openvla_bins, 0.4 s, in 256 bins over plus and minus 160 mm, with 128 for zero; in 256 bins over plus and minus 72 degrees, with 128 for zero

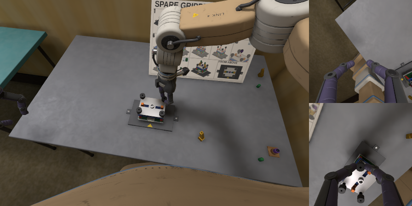R 41 -21 604, 0 50 87, 41 79 -45, 16, tips 0 -16 145, 0 16 146. L -420 41 443, 0 50 87, 67 -64 37, 29, tips 0 23 146, 0 -22 146. Base. Head -5 60. Camera 624, 0 -50 -87

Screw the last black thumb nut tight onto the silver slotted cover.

128 128 128 128 154 172 46 128 113 133 128 148 136 128 128 128 128 128 128 59 128 128 128 128 128 128 128 128 128 128 128
